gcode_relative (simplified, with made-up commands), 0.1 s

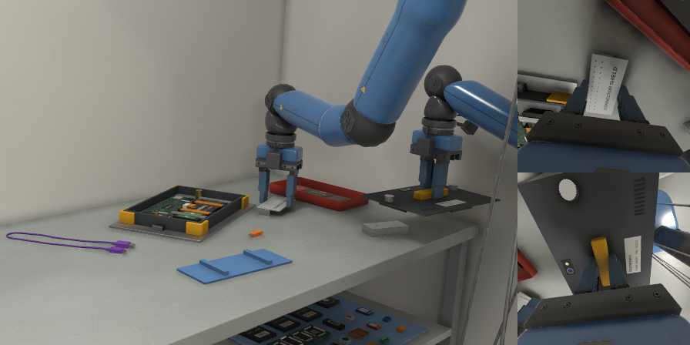R 395 112 954, 0 0 -100, -81 -58 0, 21. L 542 418 885, 0 0 -100, -41 -91 0, 53. Base. Camera -1106 594 1317, 97 -8 -22, -7 -100 6

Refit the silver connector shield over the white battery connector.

T1 G91 G1 X0.0 Y0.0 Z0.0 A0.0 B0.0 C0.0 S0.0
T2 G91 G1 X-0.2 Y1.0 Z8.0 A0.0 B0.0 C0.0 S42.6
